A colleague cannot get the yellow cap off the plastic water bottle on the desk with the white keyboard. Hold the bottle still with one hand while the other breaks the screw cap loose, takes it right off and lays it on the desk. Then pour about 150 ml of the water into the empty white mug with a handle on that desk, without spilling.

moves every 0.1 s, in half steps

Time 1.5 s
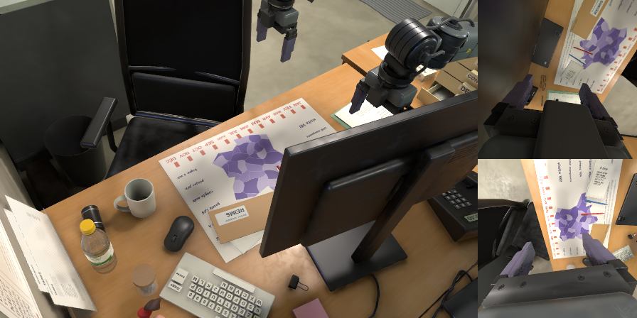C551 R533663481500600500561500421094e601616541 L585655408500600500439500579094e667614445

R500500500500500500466
R506498495500512500500 L501508507497502506500
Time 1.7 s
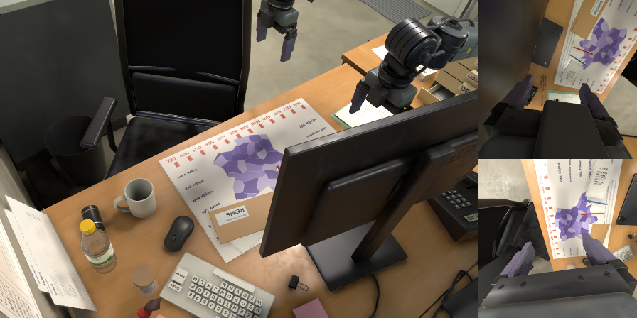C551 R533663481500600500560500420094e601616541 L585655408499600500439500579094e667614445

R513496485500528500500 L499518517494508514500
R524494475500548500500 L500530530490512525500
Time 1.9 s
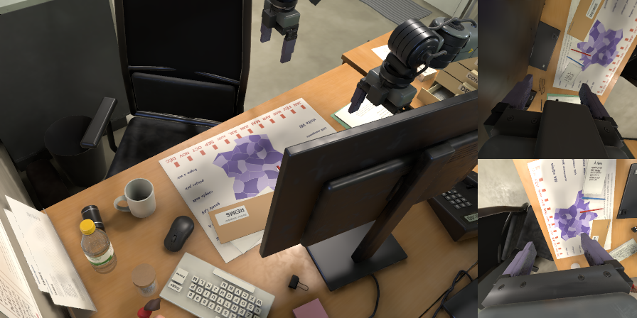C551 R535662479500600500548500412081e601616541 L585658411492600497442498582094e670615447

R530492467500568500500 L498538540487516533500
R536490462500578500500 L498544548484518539500
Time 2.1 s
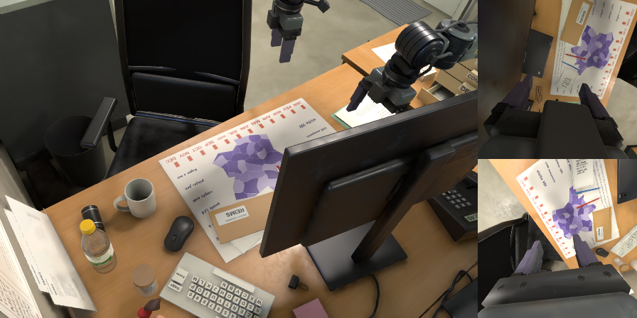C551 R539661475500600500521500402060e600616540 L585663416479597493448495585094e678617452

R536488459500580500500 L498544551484518542500
R534488460500580500500 L499542550484520542500
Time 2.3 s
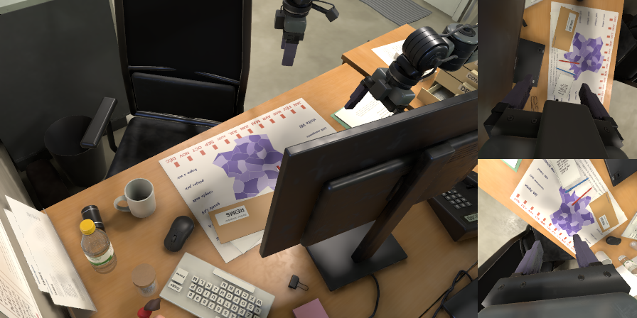C551 R542660470500600500491500400060e599615540 L585667421463592489455492589094e688618457

R536490462500580500500 L498540551483520540500
R538488459500580500500 L498540551486518540500
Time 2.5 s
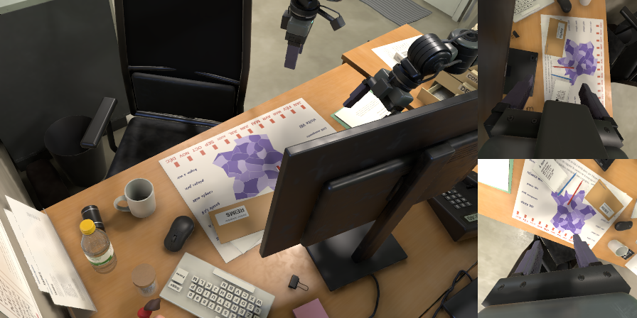C551 R547659466500600500460500408060e597615538 L585672427449585487463492593094e697618460

R540486455500580500500 L498538551486518540500
R540488452500580500500 L499538552484520542500
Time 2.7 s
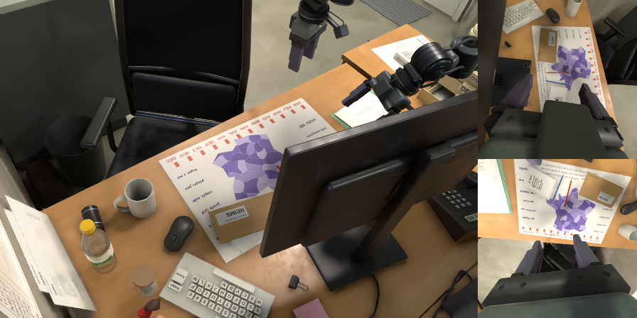C551 R551657461500600500434500425060e595614536 L584676433436575487471492595094e704618462

R542488451500580500500 L502540552484520542500
R543486452500580500500 L502540552484518542500
